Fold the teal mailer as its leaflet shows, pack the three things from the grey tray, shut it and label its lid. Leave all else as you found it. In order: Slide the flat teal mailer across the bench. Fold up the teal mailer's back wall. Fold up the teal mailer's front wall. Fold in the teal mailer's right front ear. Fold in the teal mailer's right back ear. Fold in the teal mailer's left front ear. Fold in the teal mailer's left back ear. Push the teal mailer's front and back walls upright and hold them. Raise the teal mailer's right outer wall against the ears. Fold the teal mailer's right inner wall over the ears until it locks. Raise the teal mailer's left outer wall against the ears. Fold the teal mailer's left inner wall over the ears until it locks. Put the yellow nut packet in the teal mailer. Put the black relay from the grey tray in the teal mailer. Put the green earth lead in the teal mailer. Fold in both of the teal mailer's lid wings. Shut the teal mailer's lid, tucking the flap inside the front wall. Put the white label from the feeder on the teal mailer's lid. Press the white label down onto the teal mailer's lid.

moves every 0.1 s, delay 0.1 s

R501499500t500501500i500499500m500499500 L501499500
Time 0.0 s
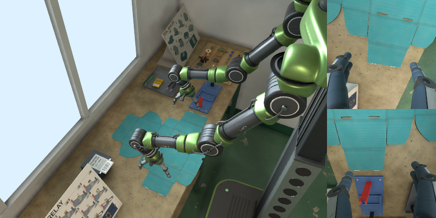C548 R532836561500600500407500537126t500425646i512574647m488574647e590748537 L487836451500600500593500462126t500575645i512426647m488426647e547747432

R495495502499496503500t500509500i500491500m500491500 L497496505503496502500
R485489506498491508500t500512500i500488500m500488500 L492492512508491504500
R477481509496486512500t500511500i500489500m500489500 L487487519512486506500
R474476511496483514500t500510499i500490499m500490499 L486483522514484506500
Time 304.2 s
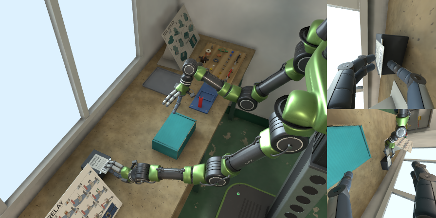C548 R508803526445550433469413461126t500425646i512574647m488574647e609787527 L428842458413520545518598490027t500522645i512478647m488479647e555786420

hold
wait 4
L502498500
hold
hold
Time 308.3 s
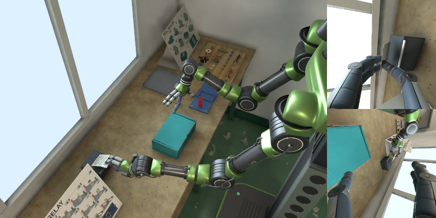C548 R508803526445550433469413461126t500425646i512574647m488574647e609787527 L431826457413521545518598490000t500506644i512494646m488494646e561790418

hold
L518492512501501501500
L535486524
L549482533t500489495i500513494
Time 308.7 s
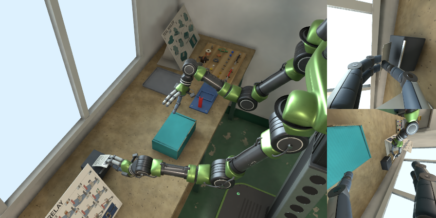C548 R508803526445550433469413461126t500425646i512574647m488574647e609787527 L432825458413520545518598490000t500506644i512494646m488494646e563790419

L552481535500501501500
L553483536500502501500
L553486536
L553489536501502501500
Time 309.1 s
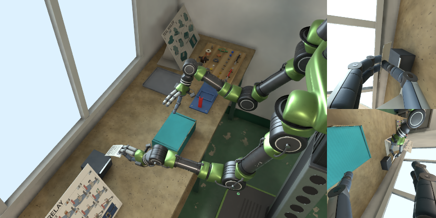C548 R508803526445550433469413461126t500425646i512574647m488574647e609787527 L449819469414520546517598490000t500506644i512495646m488494646e577796419

L553491536
L554492536
L554492536
L554493536500501501500
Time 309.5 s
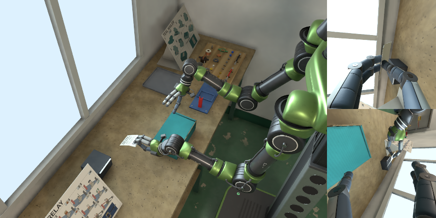C548 R508803526445550433469413461126t500425646i512574647m488574647e609787527 L468816482414519547517598491000t500506644i512495646m488494646e589799418

L553494535
L554496535
L554498535500501500500
L555500535
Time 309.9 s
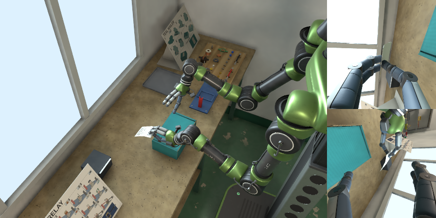C548 R508803526445550433469413461126t500425646i512574647m488574647e609787527 L486814495414519548516598490000t500506644i512495646m488494646e598800416

L555504535
L554507534500500500500
L554512533500500499500
L554516532
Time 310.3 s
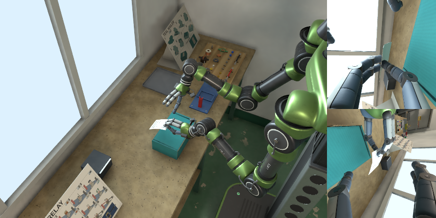C548 R508803526445550433469413461126t500425646i512574647m488574647e609787527 L505815507414519548516598490000t500506644i512495646m488494646e602800414

L551517529500499498500
L536512520
hold
Li500514493
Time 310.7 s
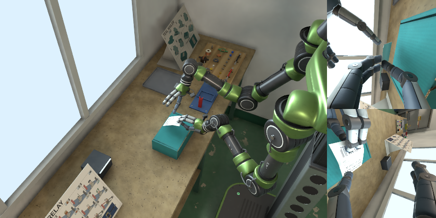C548 R508803526445550433469413461126t500425646i512574647m488574647e609787527 L522820517414520547518598490000t500506644i512495646m488494646e603800414

L501500499500501500500
hold
L500500499
L499504500
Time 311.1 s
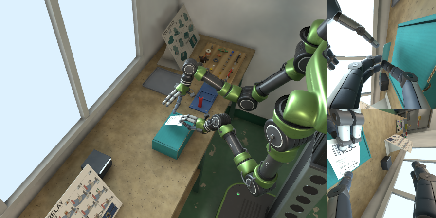C548 R508803526445550433469413461126t500425646i512574647m488574647e609787527 L524821518414521547518598490000t500507644i512495646m488494646e603800414

L498508500
L498512500
L498512499
L501512498499500498500
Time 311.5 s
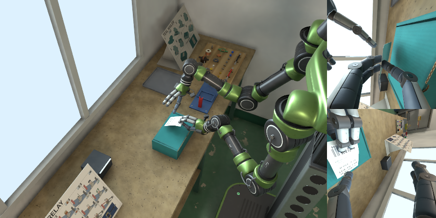C548 R508803526445550433469413461126t500425646i512574647m488574647e609787527 L523823518414521547518598490000t500507644i512495646m488494646e602800414

L503511497497500496500
L505512497496500494500
L505512497496500493500
L505510498496500493500
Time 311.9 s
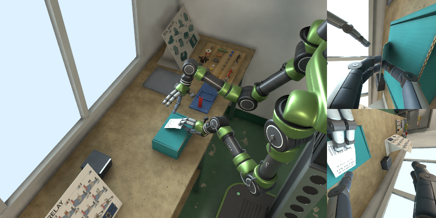C548 R508803526445550433469413461126t500425646i512574647m488574647e609787527 L523828517415525547522597488000t500507644i512495646m488494646e602800415

L505509498496500492500
L505508498496500492500
L505507497496500492500
L503505498497500494500
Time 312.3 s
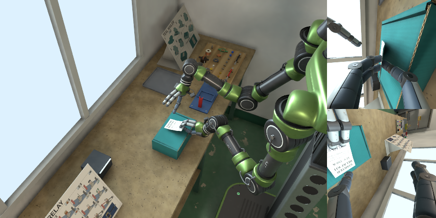C548 R508803526445550433469413461126t500425646i512574647m488574647e609787527 L525832517418535545531594483000t500507644i512495646m488494646e602800416

L502502498
hold
L501500499
hold
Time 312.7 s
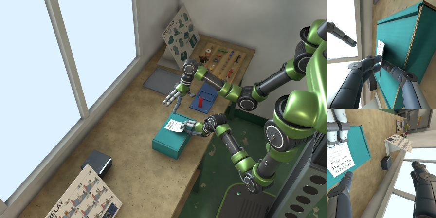C548 R508803526445550433469413461126t500425646i512574647m488574647e609787527 L526833516420540544535591481000t500506644i512495646m488494646e601800417

R500502498
R497513493
R494527487
R491536482
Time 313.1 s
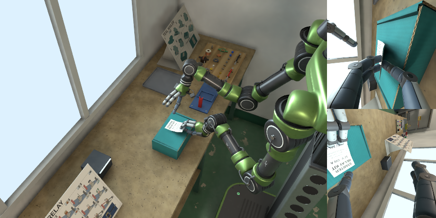C548 R508804525445550433469413461126t500425646i512574647m488574647e609787527 L526833516420541544536591480000t500506644i512495646m488494646e601800417

R491538482
R494531487 Lt500490496i500515493
R498522493
R500515498
